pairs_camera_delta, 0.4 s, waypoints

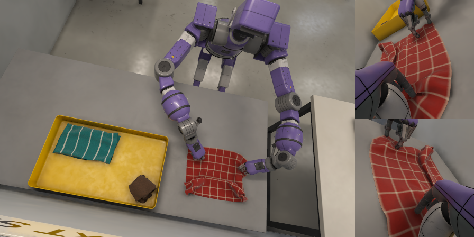R 91 178 1095, -13 35 93, 60 77 -21, 40, tips 15 9 125, 15 84 125, 6 44 74, -10 40 66. L 355 256 1098, -11 36 93, 98 -14 17, 32, tips 15 -14 124, 15 -79 125, 6 -44 74, -10 -40 66. Base. Camera 1882, 12 -36 -93

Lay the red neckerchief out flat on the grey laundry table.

R: position x=-1 y=+2 z=+5 rotation rx=+0.4 ry=-0.2 rz=+0.1 grip=-7 thumb thumb_x=+0 thumb_y=+4 thumb_z=+0 index index_x=+0 index_y=-6 index_z=+1 middle middle_x=+0 middle_y=+0 middle_z=+0 ring ring_x=+0 ring_y=+0 ring_z=+0 | L: position x=+0 y=+2 z=+4 rotation rx=+0.2 ry=+0.4 rz=-0.2 grip=-8 thumb thumb_x=+0 thumb_y=-5 thumb_z=+0 index index_x=+0 index_y=+5 index_z=+1 middle middle_x=+0 middle_y=+0 middle_z=+0 ring ring_x=+0 ring_y=+0 ring_z=+0 | base forward=+0 left=+0 turn_left=+0.0
